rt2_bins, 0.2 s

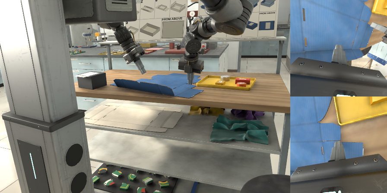R 599 -167 39, 33 15 -93, 2 -99 -15, 0. L 531 63 92, 8 -47 -88, -19 -87 45, 0. Base. Camera -507 -583 331, 81 50 -29, 51 -86 -5

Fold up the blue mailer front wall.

0 119 146 129 172 107 135 254 159 121 112 131 135 126 255 128 128 128
